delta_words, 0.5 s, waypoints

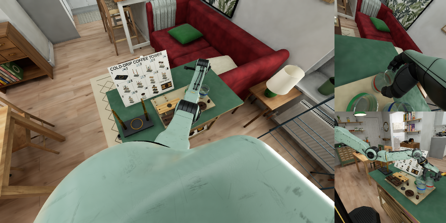R 233 734 722, 0 100 0, 39 0 92, 62, tips 19 15 149, 30 96 150, 9 96 150, -13 48 79. Camera 833, 0 86 50, 100 0 0

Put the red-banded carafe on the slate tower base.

R down 1 open 1t500500500i500500500m500499500r500500499
